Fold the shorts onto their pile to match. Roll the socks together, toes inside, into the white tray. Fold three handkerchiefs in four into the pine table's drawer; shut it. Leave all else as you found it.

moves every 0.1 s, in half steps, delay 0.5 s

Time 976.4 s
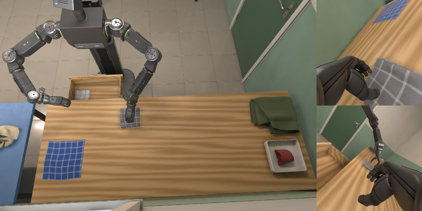C568 R341825388535594500594465500044t513511605i518568606m503568605r489568602l477569592e269773447 L451845369500600500532500595039t513486604i518435605m503433605r489433602l476432592e496765445

L502500508500544500500t500499500m501500500
L501502509500542500500t500499500i500501500m500501500
L501504509499542503500i501500500m500500501r500501500l501501500
L501504509499542503500t500495500i500502500m500501500
L501506509498542501500t500499500i500501500m500501500
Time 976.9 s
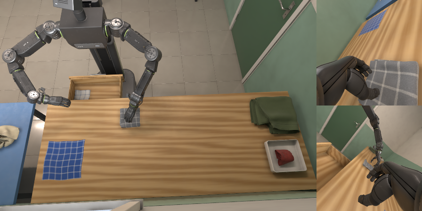C568 R341825388535594500594465500044t513511605i518568606m503568605r489568602l477569592e269773447 L451845370500600500560500580039t513486604i518434605m503434605r489434602l476432592e495763445

L501508509498542501500t500496500i500502500m500502499
L501510509498544501500t500501500i501500500m500501500r500501500l500501500
L501510509498544501500
L501512509500546500500i500501500
L500512507500548500500i500501500
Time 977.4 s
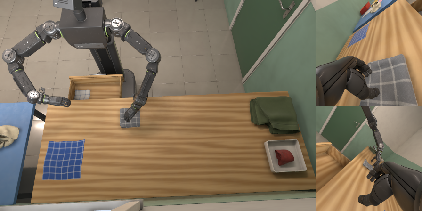C568 R341825388535594500594465500044t513511605i518568606m503568605r489568602l477569592e269773447 L452846371499600500582501558036t513484604i517436605m504435605r489435602l477433592e495770446

L500512504500546500500e463516466
L499516503500534500500
L499520503500520500500
L499522503500510500500
L501524502
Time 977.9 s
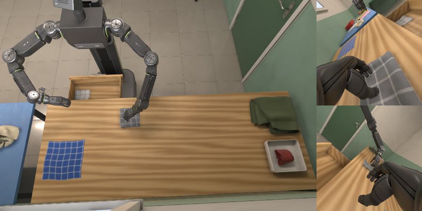C568 R341825388535594500594465500044t513511605i518568606m503568605r489568602l477569592e269773447 L452848373499600500596501529035t513484604i518437605m504436605r489436602l477434592e492776444

L501522502500504500500
L500518500
L501512502
L499506503
hold
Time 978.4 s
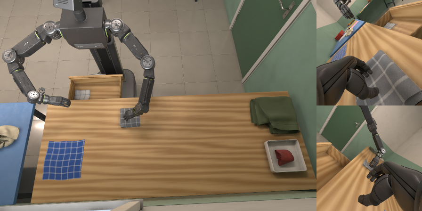C568 R341825388535594500594465500044t513511605i518568606m503568605r489568602l477569592e269773447 L452852373498600500600502509035t513484604i518437605m504436605r489436602l477434592e486779439

hold
hold
L495502503500496500500
L491502505498490501500t500500501
L488502507498484501500
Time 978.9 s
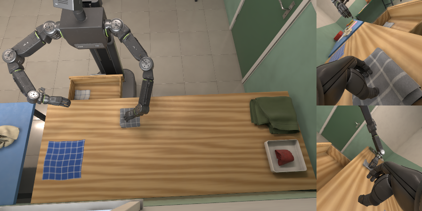C568 R341825388535594500594465500044t513511605i518568606m503568605r489568602l477569592e269773447 L452855373498600500600502508035t513484604i518437605m504436605r489436602l477434592e484781438

L486502508500482500500
L484502508500480500500t501497500
L481502507501478502500
L479502508499476503500t502496500
L479502511499476503500t503496499
L477502512499474503500e514486508
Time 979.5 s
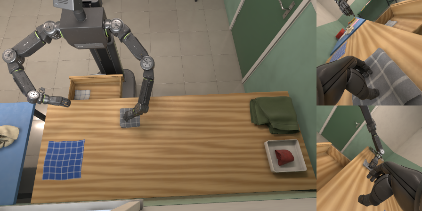C568 R341825388535594500594465500044t513511605i518568606m503568605r489568602l477569592e269773447 L450855373499600499599501515038t511487605i518437605m504437605r489436602l477434592e486781440

L477502512499472503500t503496499e512486504
L476502510499472503500t503497500e510486505
L476502510499470503500
L476502510499470503500
L474502511499470503500
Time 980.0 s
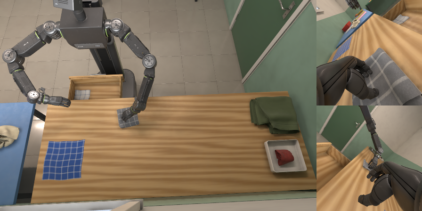C568 R341825388535594500594465500044t513511605i518568606m503568605r489568602l477569592e269773447 L446855374499600499596502529036t511485605i518437605m504437605r489436602l477434592e489780442

L472502512500470500500t502499500
L472502512500470500500
L472502512500468500500t502500501
L472502512499468503500
L473504514499470503500e483466476
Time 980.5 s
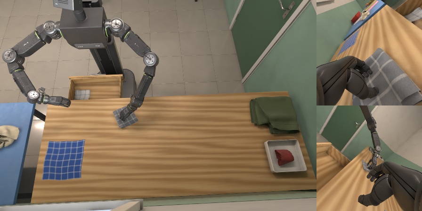C568 R341825388535594500594465500044t513511605i518568606m503568605r489568602l477569592e269773447 L442855375498600498587503549034t512483604i518437605m504436605r489436602l477434592e492776443

L472504515499472503500t503500500e492496491
L470504516501474502500e501524506
L473504514499474503500t504500500
L474504511499476503500
L474504511498476501500t504500500
